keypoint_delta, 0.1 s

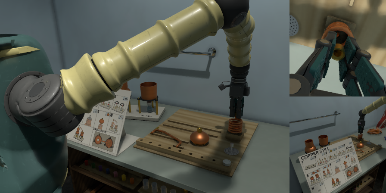R 397 501 1089, 0 100 0, 55 0 84, 17. Camera 1397, -2 34 94, 100 6 0

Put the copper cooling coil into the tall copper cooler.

R500495500509499515491499487
